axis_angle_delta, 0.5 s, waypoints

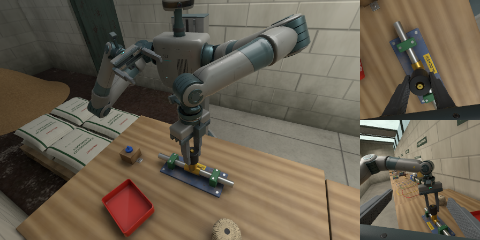R 470 43 324, 41 91 -7, 86 -41 -31, 128. L 631 285 102, 0 0 -100, -93 37 0, 42. Base. Camera 1000 440 584, -70 -36 -62, -40 91 -7

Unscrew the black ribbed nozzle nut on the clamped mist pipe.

right position: 0.0 0.0 0.0; rotation: -0.50 -0.86 0.04 0.1
left position: 0.0 0.0 0.1; rotation: 0.01 -0.01 1.00 69.6; gripper: 3.3
base: 0.0 0.0 0.0
